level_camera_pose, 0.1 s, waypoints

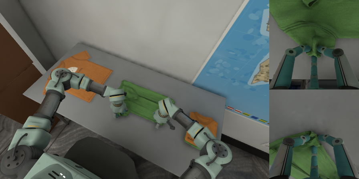R 183 872 303, 0 100 0, -100 0 -8, 28, tips 0 -22 146, 18 10 147, -21 13 146. L -77 872 364, 0 100 0, 100 0 8, 23, tips 0 18 146, 17 -10 146, -17 -10 146. Base. Camera 888, 2 85 53, 100 -3 0
R546718326500600500400500492028t500500500i500500500m500500500 L481718341500600500600500508023t500500500i500500500m500500500 B500500500

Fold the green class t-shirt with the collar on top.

R546719326500600500400500492021t500504500i496498500m502498500 L481719342501600500600499508016t500496500i497502500m504502500
